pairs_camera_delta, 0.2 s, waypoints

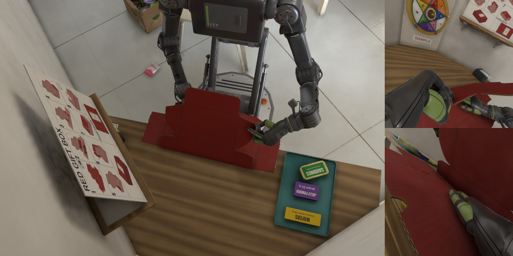R 55 38 1656, 26 71 65, 23 61 -76, 29, tips 56 104 74, 27 143 97, 4 154 102, -18 145 97, -40 123 85. L 221 8 1431, -75 -15 65, 46 -82 34, 0, tips 21 -44 80, 17 -47 124, 6 -44 75, -10 -40 66, -22 -39 60. Base. Camera 2315, -9 -40 -91

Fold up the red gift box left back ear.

R: position x=+1 y=+3 z=+17 rotation rx=+4.9 ry=-0.9 rz=-0.6 grip=-1 thumb thumb_x=+0 thumb_y=+0 thumb_z=+0 index index_x=+0 index_y=-1 index_z=+1 middle middle_x=+0 middle_y=-2 middle_z=+0 ring ring_x=+1 ring_y=-9 ring_z=+9 little little_x=+1 little_y=-5 little_z=+5 | L: position x=-12 y=+23 z=-28 rotation rx=+5.7 ry=-4.6 rz=-6.2 thumb thumb_x=+1 thumb_y=-1 thumb_z=+1 index index_x=-1 index_y=+0 index_z=+0 middle middle_x=+0 middle_y=+0 middle_z=+0 ring ring_x=+0 ring_y=+0 ring_z=+0 little little_x=+0 little_y=+0 little_z=+0 | base forward=+0 left=+0 turn_left=+0.0
